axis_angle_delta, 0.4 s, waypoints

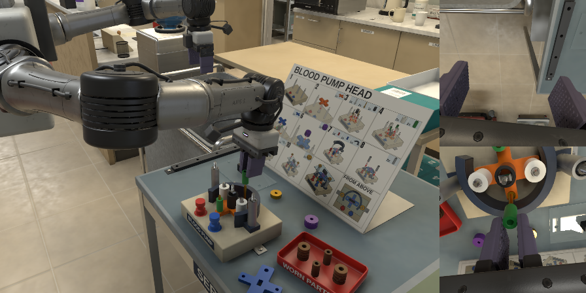R 478 -439 133, -11 -2 -99, -17 99 0, 14. L 520 -8 250, 0 0 -100, 0 -100 0, 94. Base. Camera 155 -1045 563, 33 81 -48, 92 -38 -1

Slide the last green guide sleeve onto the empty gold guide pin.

right position: 0.0 0.0 -1.2; rotation: 0.96 -0.25 -0.14 0.1; gripper: 0.0
left position: 0.0 0.0 0.0
base: 0.0 0.0 0.0
